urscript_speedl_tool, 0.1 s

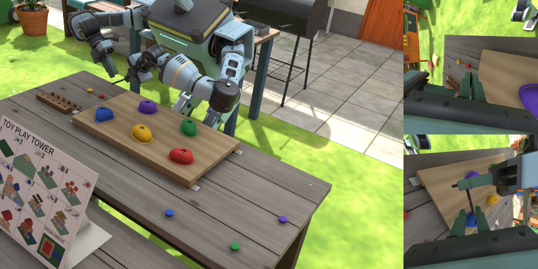R -290 718 1516, 53 71 -46, 53 -70 -47, 22. L -234 748 1543, -53 71 46, 53 71 -47, 5. Base. Camera 1684, 5 54 84, 100 -9 0

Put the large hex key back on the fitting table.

speedl(in_tool([0.002, -0.001, 0.076, 0.00, 0.00, 0.00]), a=5) # right
rq_move(204) # right
speedl(in_tool([0.000, 0.000, 0.000, 0.00, 0.00, 0.00]), a=5) # left
rq_move(255) # left
set_base([0.000, 0.000, 0.00])
